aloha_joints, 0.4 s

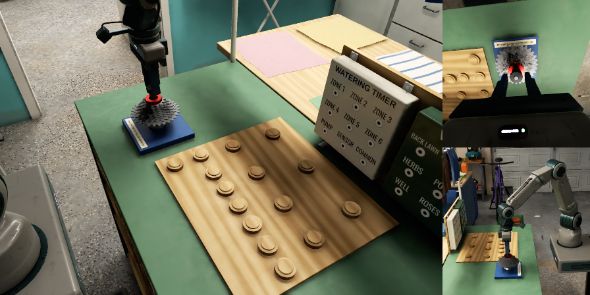R joints -45 21 -17 107 7 53 26, 461 244 1005, 0 -1 -100, 2 100 -1, 36. Torso joints 517. Base. Camera 230 -464 1461, 39 63 -67, 86 -51 1
[-0.794, 0.371, -0.301, 1.862, 0.125, 0.931, 0.459, 0.33, 0.517, 0.000, 0.000, 0.000]

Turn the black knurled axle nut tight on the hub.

[-0.655, 0.360, -0.134, 1.864, 0.056, 0.924, -0.458, 0.33, 0.517, 0.000, 0.000, 0.000]
